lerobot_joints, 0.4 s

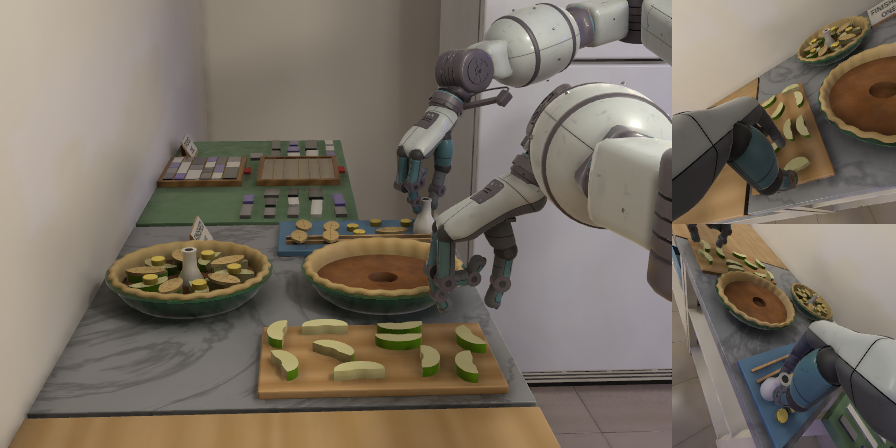R joints 56 102 -29 124 102 -41 -11, 573 -421 73, 0 1 -100, 81 58 0, 8, tips 21 37 154, 24 77 155, 9 54 93. L joints 128 39 -92 136 56 -99 105, 588 39 77, 0 0 -100, -98 -18 0, 27, tips 22 -25 153, 22 -91 155, 9 -54 93. Torso joints 292. Camera 825 1078 513, -6 -95 -30, -100 6 0
{"right_j1.pos": 56.5, "right_j2.pos": 102.2, "right_j3.pos": -29.1, "right_j4.pos": 124.3, "right_j5.pos": 102.4, "right_j6.pos": -40.6, "right_j7.pos": -10.9, "right_grip.pos": 7, "right_thumb_x.pos": 21.4, "right_thumb_y.pos": 36.9, "right_thumb_z.pos": 153.5, "right_index_x.pos": 23.8, "right_index_y.pos": 76.9, "right_index_z.pos": 155.2, "right_middle_x.pos": 8.5, "right_middle_y.pos": 54.2, "right_middle_z.pos": 92.9, "left_j1.pos": 128.1, "left_j2.pos": 38.7, "left_j3.pos": -92.4, "left_j4.pos": 136.1, "left_j5.pos": 55.6, "left_j6.pos": -98.7, "left_j7.pos": 105.5, "left_grip.pos": 23, "left_thumb_x.pos": 21.6, "left_thumb_y.pos": -24.8, "left_thumb_z.pos": 153.2, "left_index_x.pos": 22.1, "left_index_y.pos": -90.6, "left_index_z.pos": 154.7, "left_middle_x.pos": 8.7, "left_middle_y.pos": -54.4, "left_middle_z.pos": 93.2, "t1.pos": 292.2}

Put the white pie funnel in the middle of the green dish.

{"right_j1.pos": 56.6, "right_j2.pos": 102.3, "right_j3.pos": -28.9, "right_j4.pos": 124.4, "right_j5.pos": 102.7, "right_j6.pos": -40.8, "right_j7.pos": -11.0, "right_grip.pos": 0, "right_thumb_x.pos": 22.3, "right_thumb_y.pos": 44.1, "right_thumb_z.pos": 152.1, "right_index_x.pos": 24.6, "right_index_y.pos": 70.4, "right_index_z.pos": 153.7, "right_middle_x.pos": 8.6, "right_middle_y.pos": 54.3, "right_middle_z.pos": 87.9, "left_j1.pos": 128.1, "left_j2.pos": 38.7, "left_j3.pos": -92.4, "left_j4.pos": 136.1, "left_j5.pos": 55.6, "left_j6.pos": -98.7, "left_j7.pos": 105.5, "left_grip.pos": 23, "left_thumb_x.pos": 21.5, "left_thumb_y.pos": -25.1, "left_thumb_z.pos": 153.2, "left_index_x.pos": 21.7, "left_index_y.pos": -90.3, "left_index_z.pos": 154.7, "left_middle_x.pos": 8.7, "left_middle_y.pos": -54.4, "left_middle_z.pos": 93.3, "t1.pos": 292.2}
